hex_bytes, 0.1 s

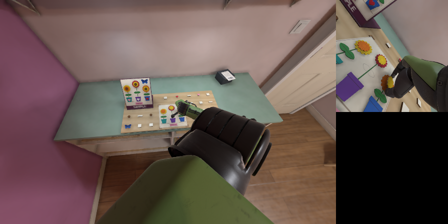R 98 725 479, 24 97 10, -30 -2 95, 21, tips 14 21 125, 15 71 125, 7 44 68, -10 41 61. Base. Head -46 57. Camera 756, 0 84 54, 100 0 0

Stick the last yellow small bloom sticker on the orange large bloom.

7FD7F87F9800800800BEE8027E38017FF812802800800800800800800800800800800800
